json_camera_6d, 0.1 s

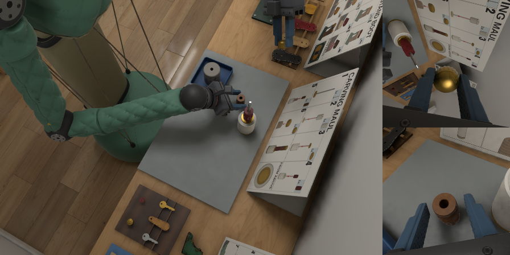R 171 -99 1270, 79 -2 62, 30 88 -36, 48. L 257 -238 998, 11 91 40, 51 29 -81, 31. Camera 1213, -8 -36 -93
{"right": {"position": [0.171, -0.099, 1.270], "rotation": [0.538, -0.472, -0.699, 0.304, 0.881, -0.362], "gripper": 0.048}, "left": {"position": [0.257, -0.238, 0.998], "rotation": [0.851, -0.294, 0.434, 0.513, 0.291, -0.808], "gripper": 0.031}}

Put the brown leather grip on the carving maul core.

{"right": {"position": [0.174, -0.096, 1.280], "rotation": [0.538, -0.472, -0.698, 0.303, 0.881, -0.362], "gripper": 0.048}, "left": {"position": [0.257, -0.239, 0.998], "rotation": [0.851, -0.294, 0.434, 0.513, 0.290, -0.808], "gripper": 0.000}}
